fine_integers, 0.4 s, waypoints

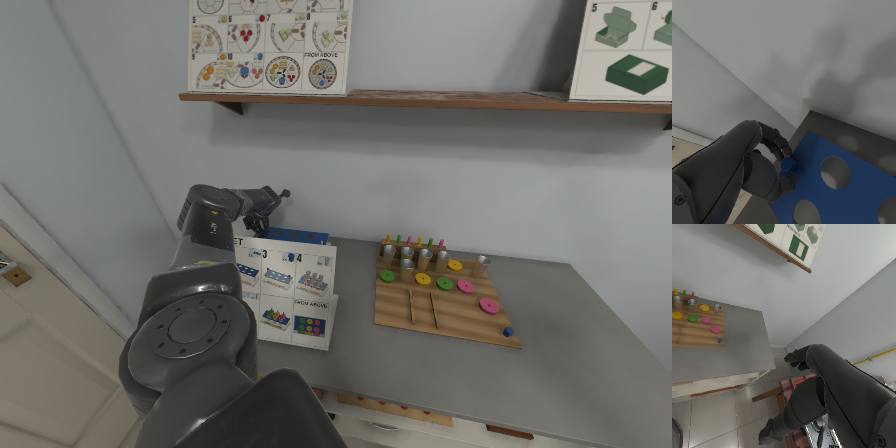R 351 -233 587, 0 0 -100, 100 0 0, 96, tips 15 -12 123, 21 106 124, 4 106 125, -13 107 122, -28 104 102. L 282 838 95, 0 0 -100, 26 -96 0, 27, tips 15 -26 124, 24 -67 125, 6 -68 126, -10 -41 64, -22 -40 57. Base. Head 50 35. Camera 46 70 665, 52 63 -58, 77 -64 0
35095,-23328,58742,-22168,-22195,-9,9600,1496,-1205,12306,2111,10566,12424,395,10633,12532,-1254,10669,12163,-2814,10436,10223,28153,83772,9515,-31130,-4193,17,2680,1501,-2596,12426,2387,-6742,12501,571,-6811,12566,-974,-4055,6362,-2164,-3969,5663,0,0,0,8797,6194

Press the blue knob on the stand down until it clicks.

35065,-23336,58748,-22170,-22193,-3,9600,1492,-1200,12307,2113,10562,12425,393,10631,12533,-1256,10666,12164,-2815,10434,10224,28055,83663,11310,-31134,-4194,-3,2699,1525,-2644,12429,2384,-6734,12500,568,-6819,12563,-980,-4035,6577,-2168,-3970,5878,-2,6,1,8789,6187
